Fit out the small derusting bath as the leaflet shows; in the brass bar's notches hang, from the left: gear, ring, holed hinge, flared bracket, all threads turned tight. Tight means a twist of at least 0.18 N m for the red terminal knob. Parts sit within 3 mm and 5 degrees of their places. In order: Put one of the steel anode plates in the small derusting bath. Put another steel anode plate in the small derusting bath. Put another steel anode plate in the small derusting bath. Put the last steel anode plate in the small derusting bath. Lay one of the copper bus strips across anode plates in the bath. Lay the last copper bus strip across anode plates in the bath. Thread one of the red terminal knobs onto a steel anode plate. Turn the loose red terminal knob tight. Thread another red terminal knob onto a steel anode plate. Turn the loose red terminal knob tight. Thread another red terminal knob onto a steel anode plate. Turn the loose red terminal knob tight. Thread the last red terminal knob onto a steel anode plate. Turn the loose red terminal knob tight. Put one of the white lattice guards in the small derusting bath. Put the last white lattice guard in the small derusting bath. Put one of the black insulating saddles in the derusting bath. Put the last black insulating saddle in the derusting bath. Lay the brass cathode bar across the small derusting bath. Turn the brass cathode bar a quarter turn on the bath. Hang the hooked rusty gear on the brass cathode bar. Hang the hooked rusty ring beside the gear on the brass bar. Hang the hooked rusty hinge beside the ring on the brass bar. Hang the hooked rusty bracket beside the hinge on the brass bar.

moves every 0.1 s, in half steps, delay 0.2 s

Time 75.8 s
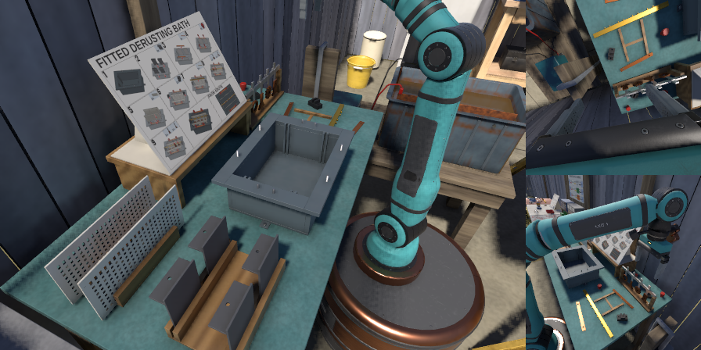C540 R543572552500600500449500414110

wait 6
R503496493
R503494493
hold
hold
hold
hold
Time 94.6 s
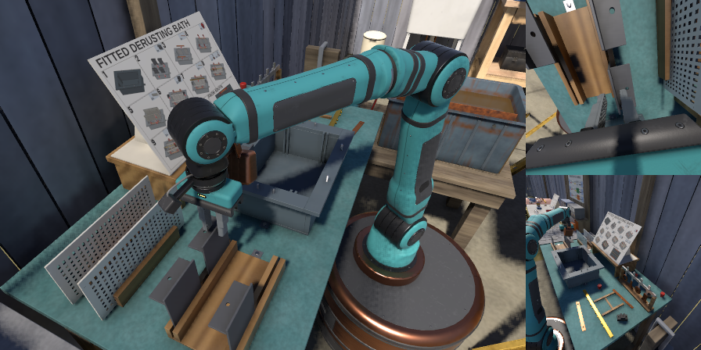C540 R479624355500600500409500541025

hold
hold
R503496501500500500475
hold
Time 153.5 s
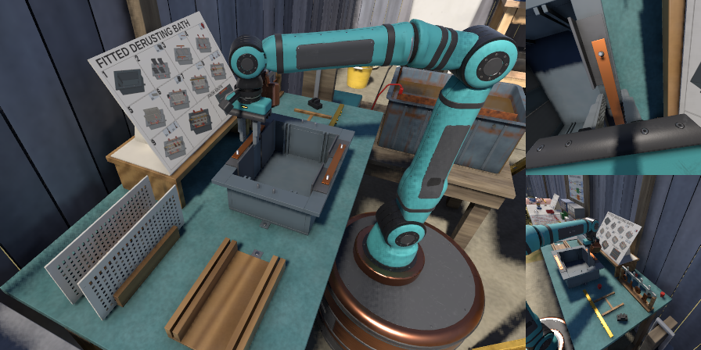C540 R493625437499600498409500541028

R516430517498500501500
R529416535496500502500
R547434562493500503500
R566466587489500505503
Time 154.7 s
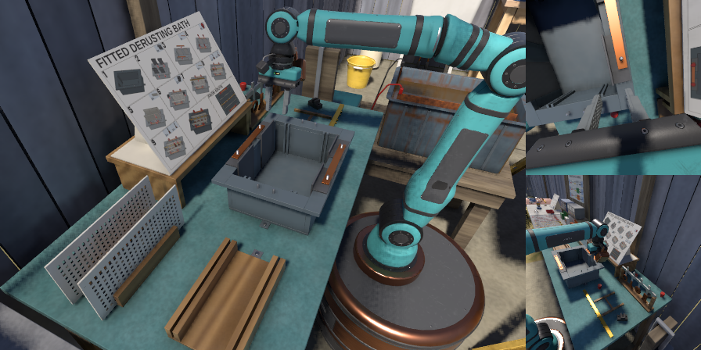C540 R514617465494599486409500540042

R568564589491500504500
R553576569
R538586549496500501500
R525592531498500501500
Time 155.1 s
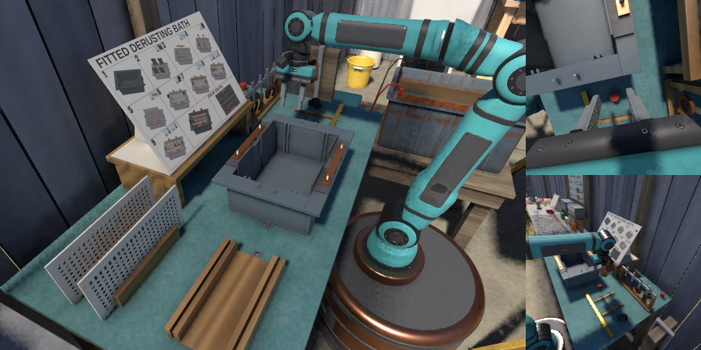C540 R526624481491597478409500541046

R515586518
R510572509
R506546504
hold
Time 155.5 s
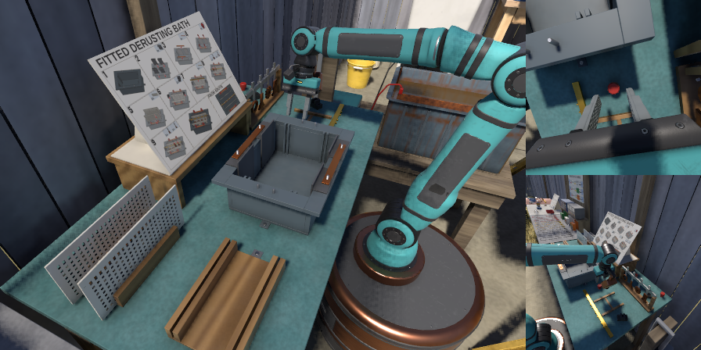C540 R531637488490597476409500541046

R502508499
hold
hold
hold
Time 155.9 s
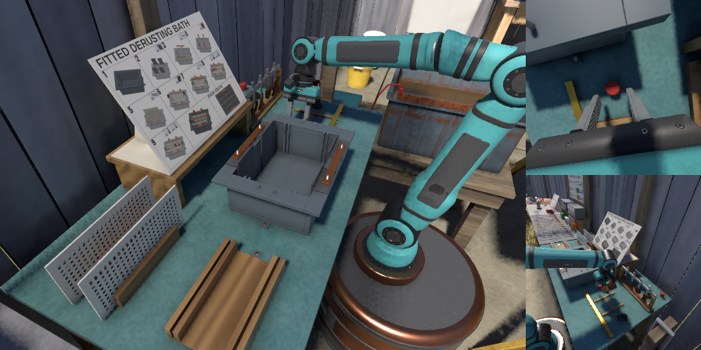C540 R531643489490597477409500541046

hold
hold
hold
R501498497
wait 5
R500508496
R500518494
R498534490
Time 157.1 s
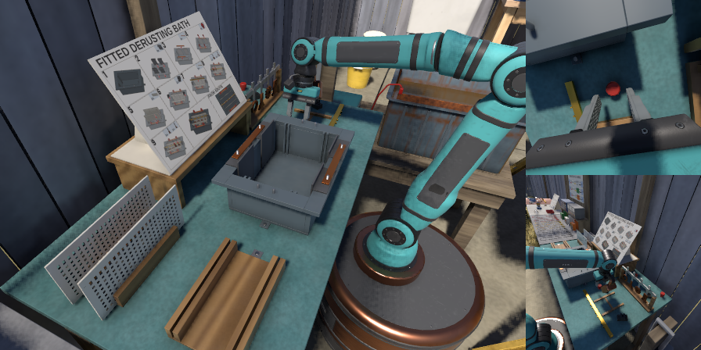C540 R531643488490597477409500541046

R496542489
R496540491
R497532493
R500520494
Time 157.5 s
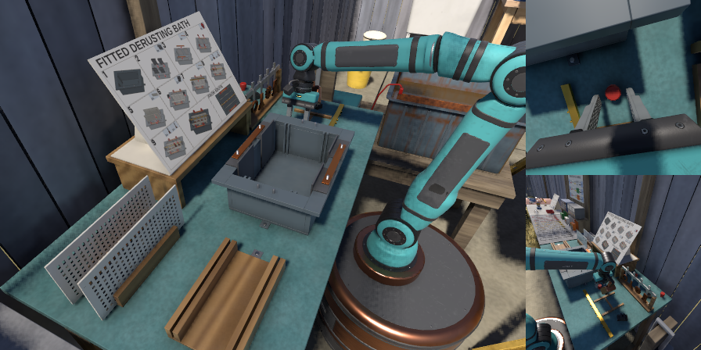C540 R531648487490597477409500541046

hold
hold
hold
R502498499500500500460
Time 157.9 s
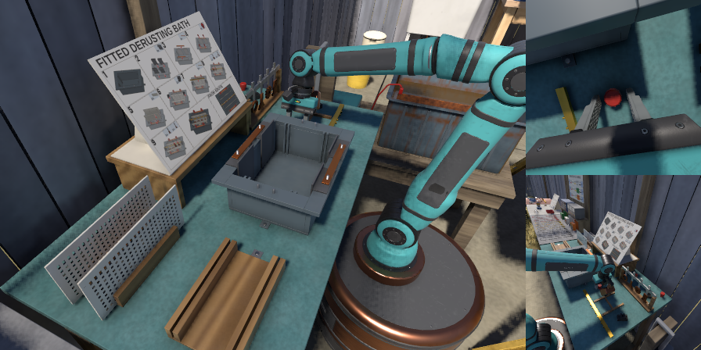C540 R530652486490597477409500541046

R502498499500500500460
R502498499500500500460
R502498499500500500490
R502498499500500500490
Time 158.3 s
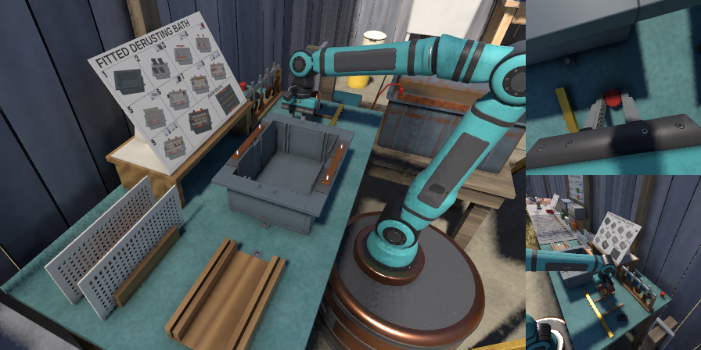C540 R530652486490597477409500541027

R502498499500500500490
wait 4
R502478499
R502454499
R502416499
R501382497
R496360495
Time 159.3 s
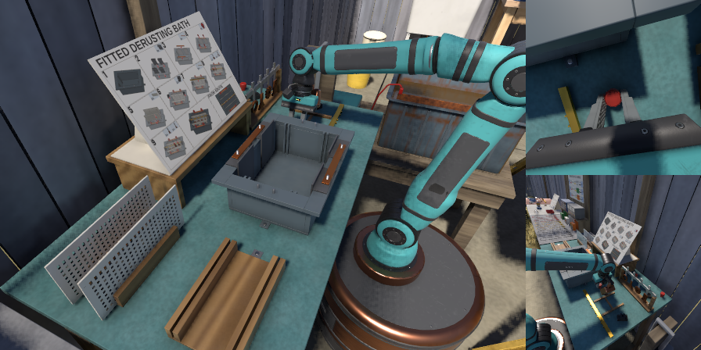C540 R530649486490597477409500541027

R490352485
R469368463
R447390435
R425418411
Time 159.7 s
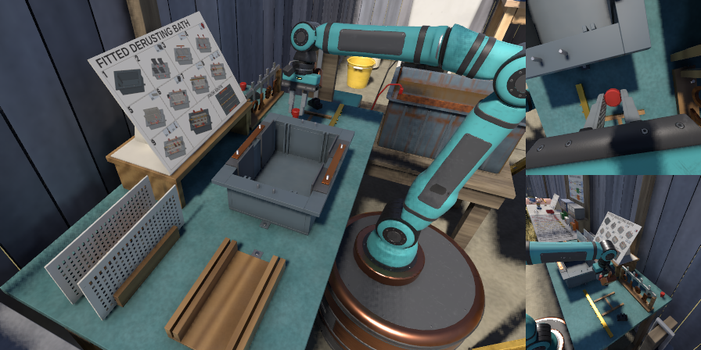C540 R529629486490597477409500541027

R410438395
R405452387
R402458386
R404466385
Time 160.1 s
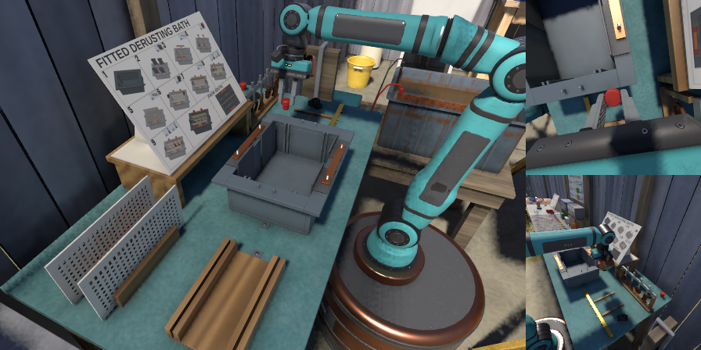C540 R519616473490597478409500541027

R411474393
R432500419
R459524449
R482530475
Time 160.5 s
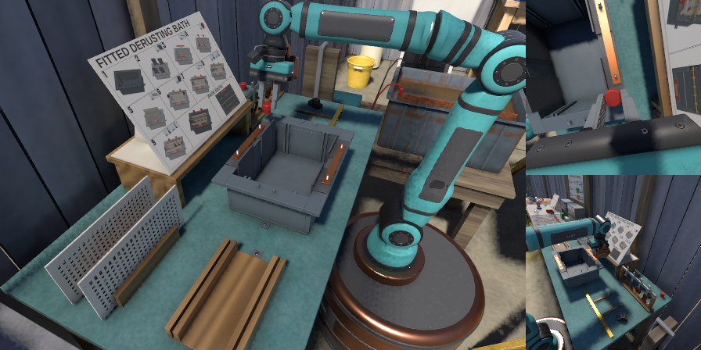C540 R504611457490597477409500541027

hold
hold
hold
hold
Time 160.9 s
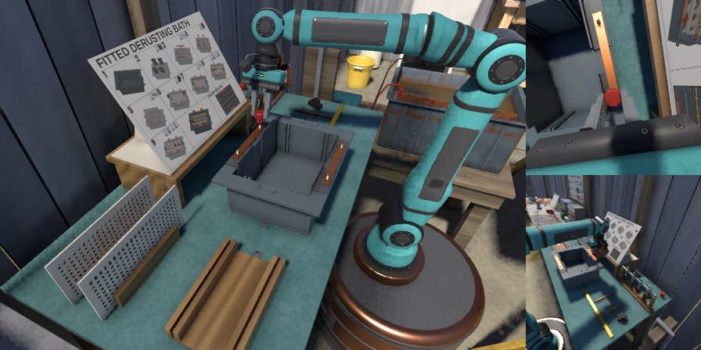C540 R501615452490597477409500541027

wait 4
R503504501
R502512499
R502516499
R502518499
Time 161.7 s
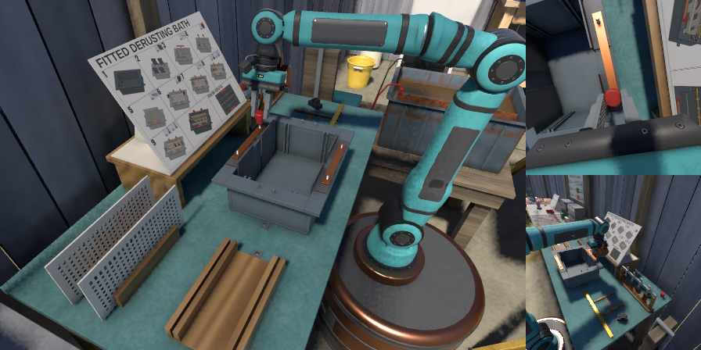C540 R501615452490597477409500541027

R502516499
R503514501
hold
hold
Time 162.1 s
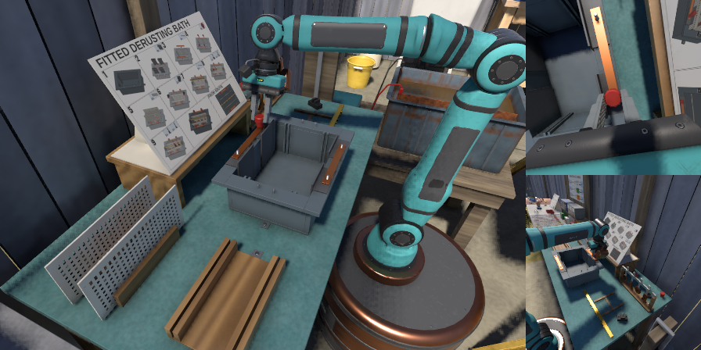C540 R501618452490597477409500541027

hold
R502504499500516500500
R502504499500532500500
R502504499500552500500
R502504499500566500500
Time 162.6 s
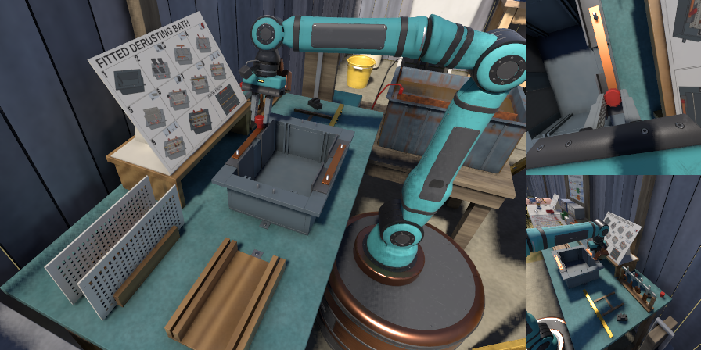C540 R501619452489597477410500543027

R502504499500574500500
R502504499500576500500
R502504499500572500500
R503502500500562500500
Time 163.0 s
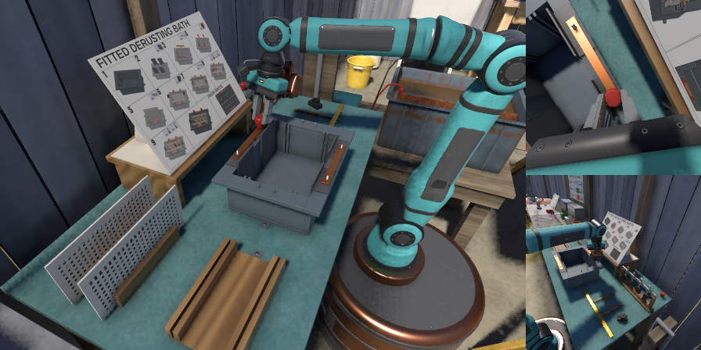C540 R501619452482597482429500570027

R502502501500544500500
hold
hold
hold
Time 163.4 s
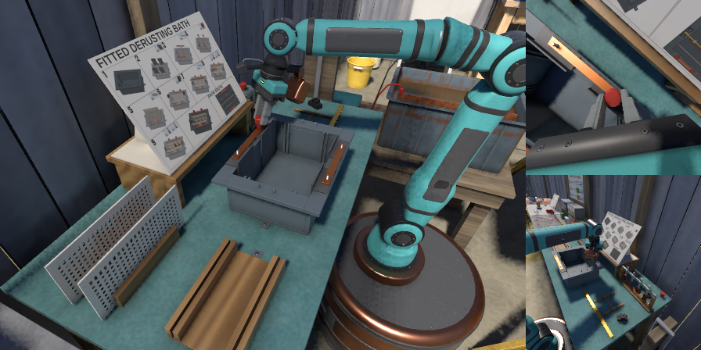C540 R501619452477597488453500588027

hold
hold
R502502501500502500510
hold
hold
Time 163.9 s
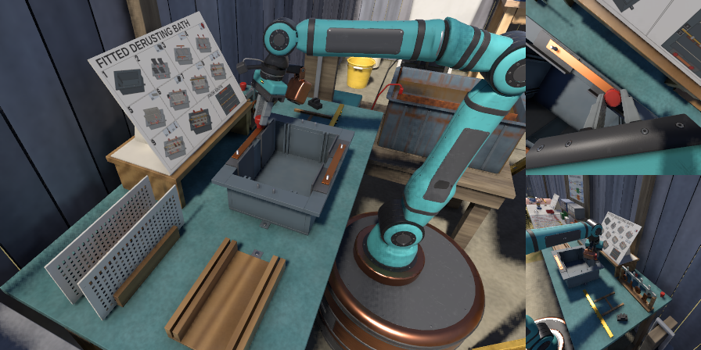C540 R501619452477597488456500590027

R503498499500500500500
R504498497502484496500
R504500497505454491500
R503500495511420485500
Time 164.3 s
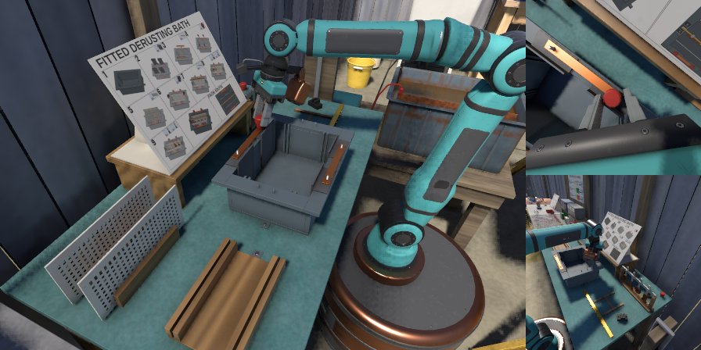C540 R501619453477597489456500590037

R502502497516390482500
R502502497521372483500
R503500500526362486500
R501500502526358492500
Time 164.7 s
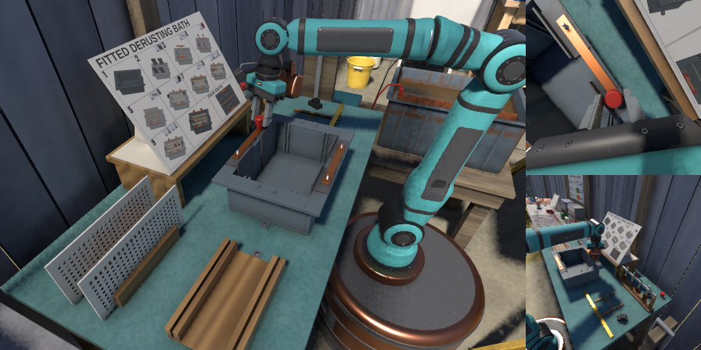C540 R501620452489599487425500566037

R501498502524356496500
R500498502518356499500
R502498502512356501500
R502498500506356501500
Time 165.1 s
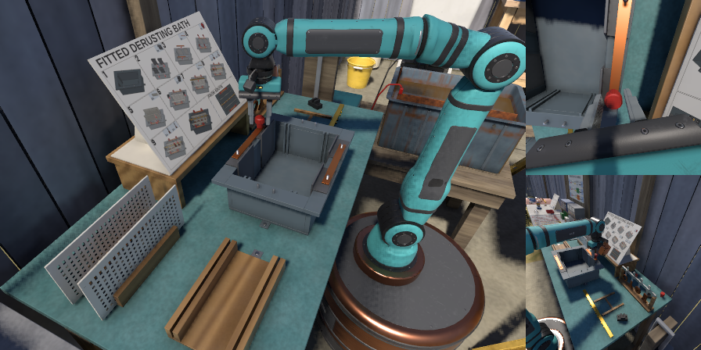C540 R500620452500600497400499498037

R502498501502354501500
R502498501500354500500
R503498500500354500500
R503498500498354501500
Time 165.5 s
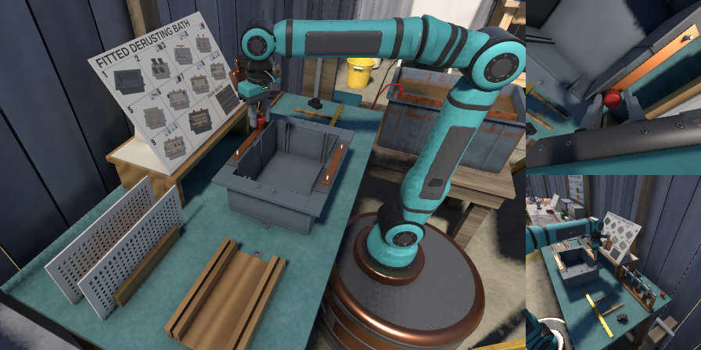C540 R500620452500600500429501430037

R504498500498354501500
R503498501498354501500
R502498500500354500500
R502498500500354500500
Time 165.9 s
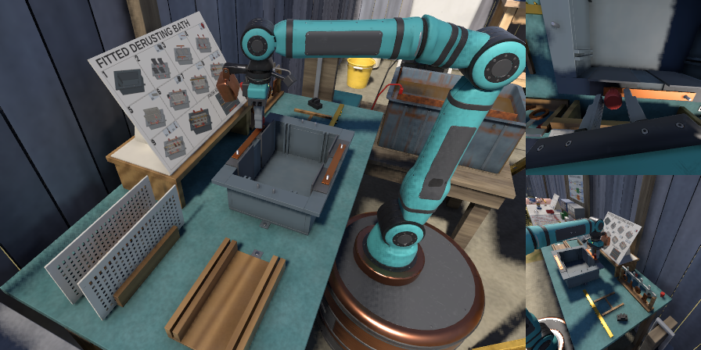C540 R500620452500600500497500400037

R502498499500354500500
R503498499500354500500
R503498500500356500500
R503498500499356499500
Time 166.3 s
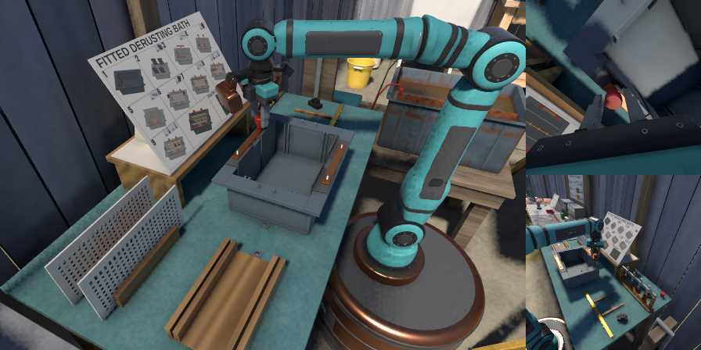C540 R500620452500600500567500426037

R503498501499354498500
R503498501499360498500
R502498500500370500500
R502498500500398500500
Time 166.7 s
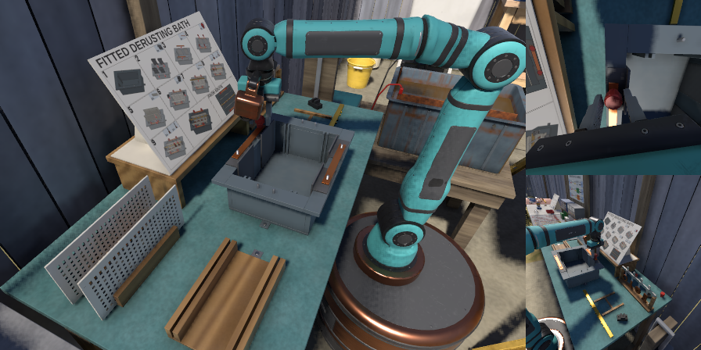C540 R501620452500600500600500492037

R502498500500436500500
R502498501500468500500
hold
hold
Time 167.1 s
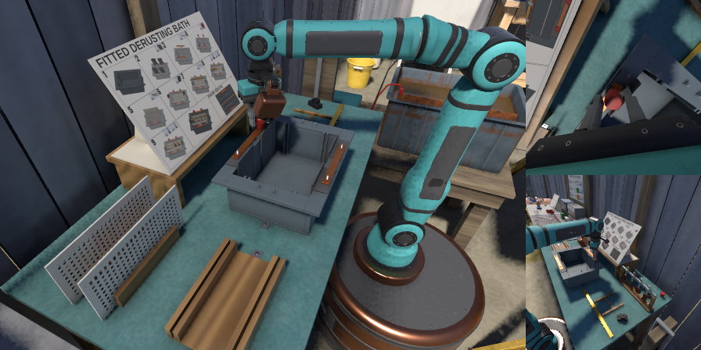C540 R501620452500600500590500543037

hold
hold
R503496499500500500463
hold
hold
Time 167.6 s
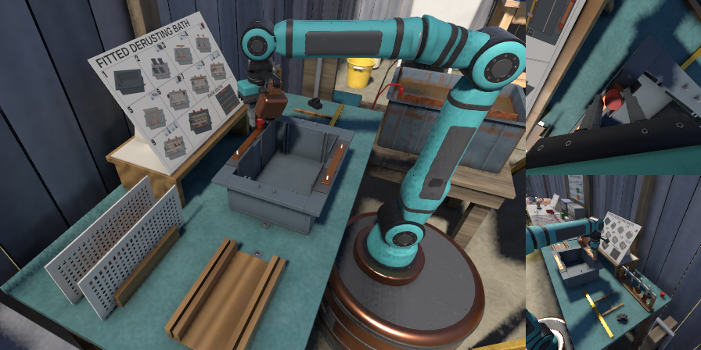C540 R500620452500600500589500546036

hold
R503498499500524500500
R503498499500564500500
R503498499500606500500
R503498499500632500500
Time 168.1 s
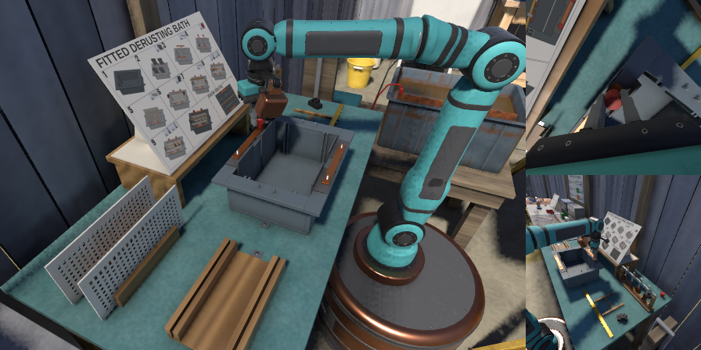C540 R501620452500600500590500544027

R502498500500644500500
R502496500500648500500
R502496500500648500500
R502496499500648500500
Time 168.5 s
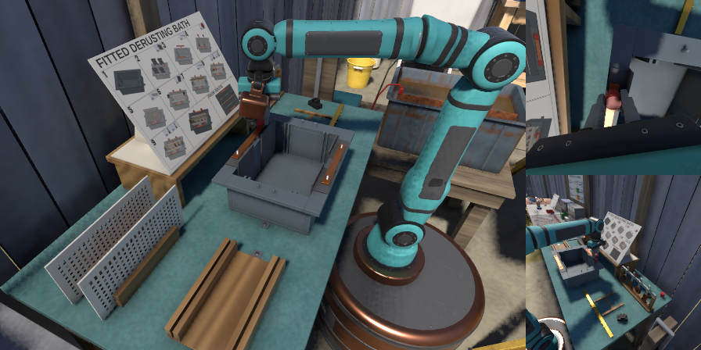C540 R501620452500600500599500487027

R502496499500648500500
R502496499500650500500
R500496500500650500500
R500496500502650501500
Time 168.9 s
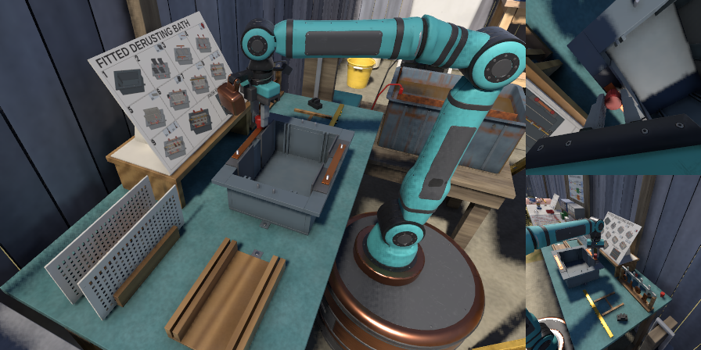C540 R501620452500600500562500421027

R500496500502648501500
R500496500502648500500
R500496500500648500500
R500496500500650500500
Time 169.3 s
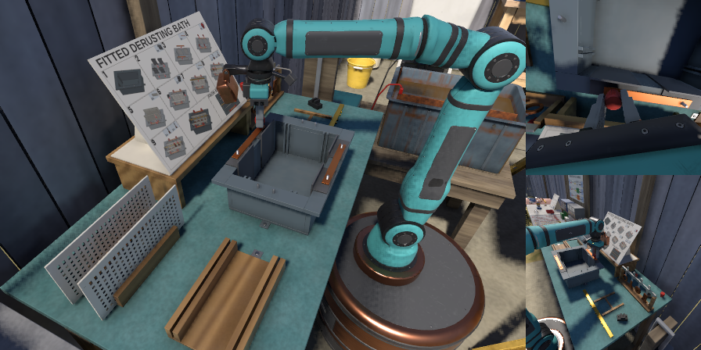C540 R501620452500600500488500401027

R501496502500650500500
R501496502502650499500
R502496501500648500500
R502496501500648500500
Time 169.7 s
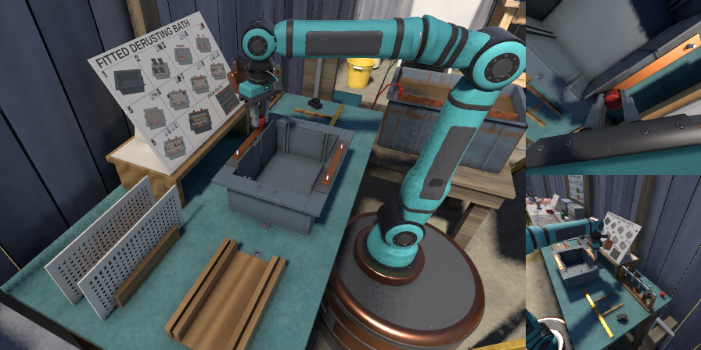C540 R501620452500600500422500438027

R502496501500648500500
R502496500500650500500
R502496502500650500500
R502496501500650500500
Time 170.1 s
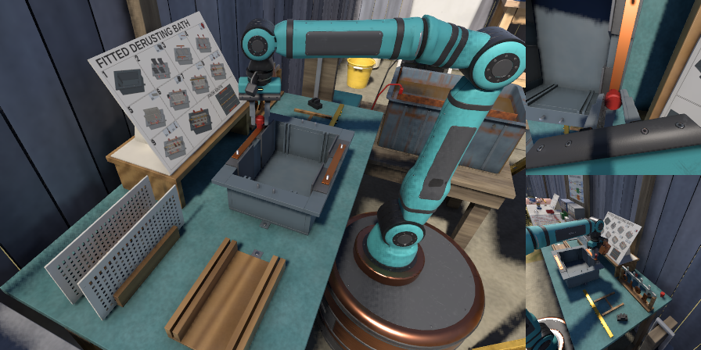C540 R501620452500600500401500510027

R503496501500648500500
R503496500500648500500
R502496501500626500500
R502496501500584500500
